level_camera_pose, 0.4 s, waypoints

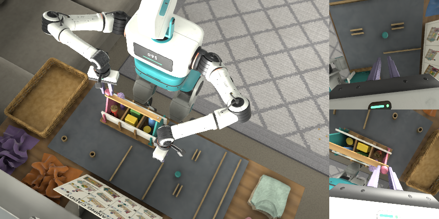R -230 1365 775, 0 100 -1, -98 0 22, 28. L 38 1454 486, 0 100 0, -46 0 -89, 24. Base. Camera 1583, 3 89 45, 100 -3 0
R442841444500600499402500522028 L509863371500600500454500411024 B500500500

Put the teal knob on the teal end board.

R442842444500600500402500522017 L516868366500600500489500401048
